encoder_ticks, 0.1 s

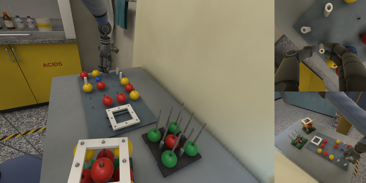R joints 103 -6 -113 79 -68 17 -57, 753 250 55, 0 0 -100, -60 -80 0, 23, tips 0 -22 176, 15 23 177, -15 22 178. Torso joints 688. Base. Camera 628 -567 471, 34 74 -59, 93 -35 9
3219,1974,762,2951,1272,2237,1400,23,0,-22,176,15,23,177,-15,22,178,688,0,0,2048

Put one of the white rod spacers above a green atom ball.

3219,1975,762,2953,1273,2235,1402,22,0,-24,177,15,22,177,-15,23,178,688,0,0,2048
